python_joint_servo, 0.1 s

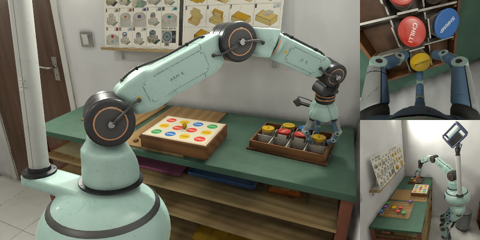R joints 44 55 56 18 56 -5, 514 -461 55, 22 2 -98, 66 -74 14, 56, tips 0 -36 146, 31 18 147, -31 18 147. Torso joints 280. Base. Camera -566 -489 535, 82 44 -37, 45 -89 -5
arm.servo_j([0.775, 0.956, 0.976, 0.311, 0.984, -0.096])
arm.gripper.move(0.056)
arm.move_thumb(0.000, -0.036, 0.146)
arm.move_index(0.031, 0.018, 0.147)
arm.move_middle(-0.031, 0.018, 0.147)
torso.move(0.280)
base.move(0.000, 0.000, 0.000)

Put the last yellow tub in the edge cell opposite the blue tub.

arm.servo_j([0.776, 0.948, 0.974, 0.309, 0.994, -0.093])
arm.gripper.move(0.057)
arm.move_middle(-0.032, 0.018, 0.147)
